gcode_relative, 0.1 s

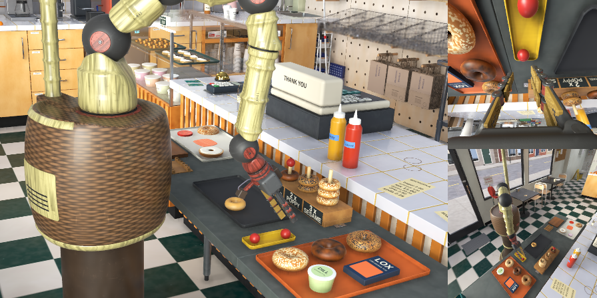R 433 -339 927, 55 -18 -82, 32 95 0, 39. Base. Camera -839 -1325 1674, 67 67 -33, 71 -70 4

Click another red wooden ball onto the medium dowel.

G91 G1 X-0.2 Y0.2 Z-5.4 A0.0 B0.1 C-0.5 S39.1
